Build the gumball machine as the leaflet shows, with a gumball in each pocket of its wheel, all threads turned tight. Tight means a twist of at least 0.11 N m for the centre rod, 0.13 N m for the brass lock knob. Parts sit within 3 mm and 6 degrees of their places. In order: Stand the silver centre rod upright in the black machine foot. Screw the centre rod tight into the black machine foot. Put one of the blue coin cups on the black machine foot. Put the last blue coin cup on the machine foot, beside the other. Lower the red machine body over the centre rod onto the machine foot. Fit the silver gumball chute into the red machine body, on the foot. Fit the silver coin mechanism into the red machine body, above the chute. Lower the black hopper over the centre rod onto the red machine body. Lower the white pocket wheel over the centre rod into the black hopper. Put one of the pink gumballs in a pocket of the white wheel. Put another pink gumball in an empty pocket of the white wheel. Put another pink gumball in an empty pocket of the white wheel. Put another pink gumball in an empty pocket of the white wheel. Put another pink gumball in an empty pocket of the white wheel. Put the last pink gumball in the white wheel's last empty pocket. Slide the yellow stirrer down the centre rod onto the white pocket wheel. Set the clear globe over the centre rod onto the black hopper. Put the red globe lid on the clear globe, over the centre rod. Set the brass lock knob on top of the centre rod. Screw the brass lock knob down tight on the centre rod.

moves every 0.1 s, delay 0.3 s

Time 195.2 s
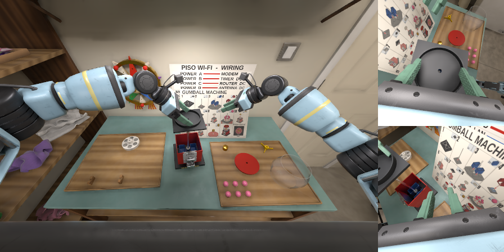C544 R538594375438570535549500587029e609570290 L496589353565575510516499401085e399543302 E500544

L500504500
L500504500
L500504500
hold
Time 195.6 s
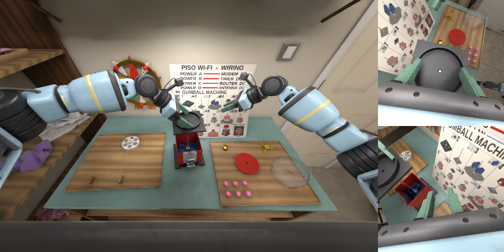C544 R538594375438570535549500587029e609570290 L496591353565575510516500401085e399545302 E500544

L500501500
hold
hold
L500504500
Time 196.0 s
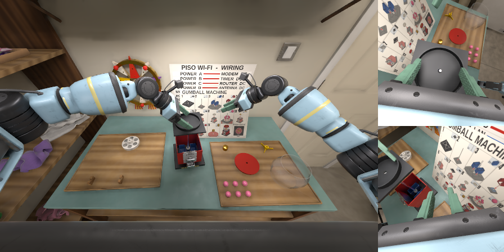C544 R538594375438570535549500587029e609570290 L496593353565575510516500401085e399545302 E500544

L500509500
L500517500e501506500
L499527500e502510501
L499540500e503517502
L499552500e505523503
L500543501e505520502
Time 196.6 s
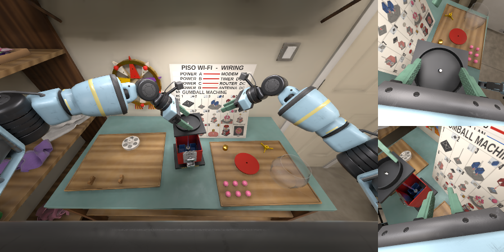C544 R538594376438570535549500587029e609570291 L496594354566574511516501401085e399547303 E500544

L499525500e504512500
L499529500e505515500
L500529501e505515500
L500520501
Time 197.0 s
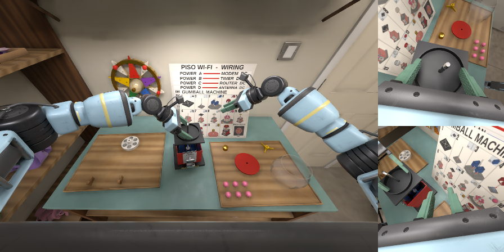C544 R539594375438570535549500587029e609570290 L496613353565575510516500401084e401555302 E500544

L500512500
L499507500500500500500
L500505500
L500504500
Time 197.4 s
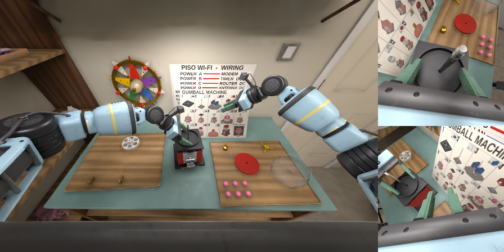C544 R538594375438570535549500587029e609570290 L496622353565575510516499401084e402560302 E500544

L500505500
L500504500
L500504500
hold
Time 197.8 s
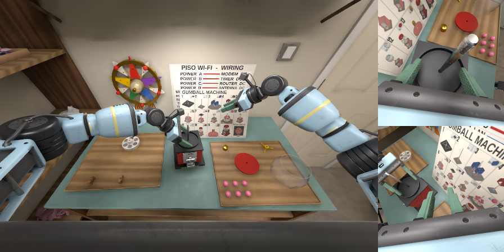C544 R538594375438570535549500587029e609570290 L496624353565575510515499401084e403562302 E500544

hold
hold
hold
L500499500
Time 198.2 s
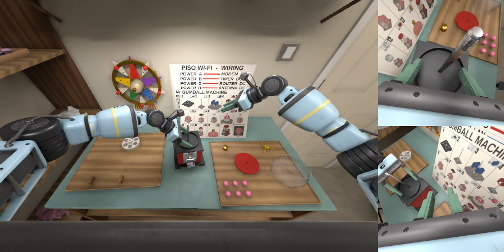C544 R538594375438570535549500587029e609570290 L496625354566575510515500401084e402563302 E500544

L500496500
L500493500
L500492500
hold
L500498500
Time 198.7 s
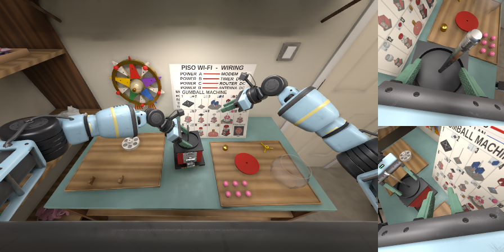C544 R538594375438570535549500587029e609570290 L496623353565575510515499401084e402562302 E500544

hold
hold
hold
L499500500501500498500
L499500500502500496500
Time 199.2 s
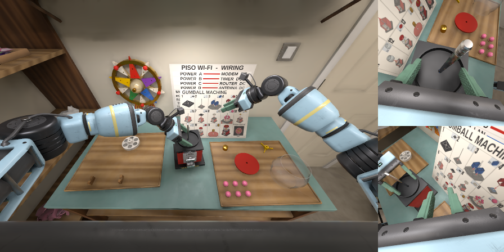C544 R538594375438570535549500587029e609570290 L496622353565575510515499401084e402561302 E500544

hold
L499500500
L499500500500500499500
hold
hold
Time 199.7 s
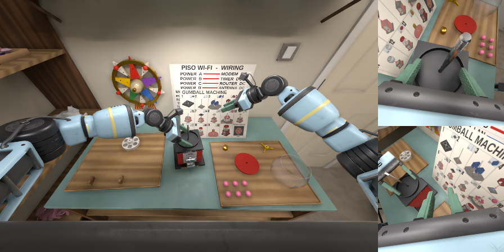C544 R538594375438570535549500587029e609570290 L496622353568573511515501401084e401563301 E500544

L500501500
L500502499501499500500
L500503499
L500503500
